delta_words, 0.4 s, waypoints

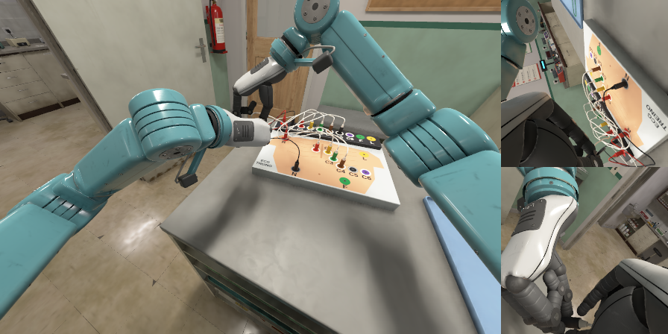R 1 198 363, -3 100 0, -100 -3 1, 11, tips 15 28 124, 15 65 125, 7 43 74. L 1 216 346, 0 50 87, -100 0 -1, 1, tips 16 -35 124, 16 -56 126, 7 -45 63. Base. Head 0 43. Camera 391, 0 68 73, 100 0 0

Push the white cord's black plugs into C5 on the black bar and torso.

R down 2 close 6t500505500i500496500m500500500 L right 0 cw 1 close 1t501490497i502510496m500500500 B500500500 E501500
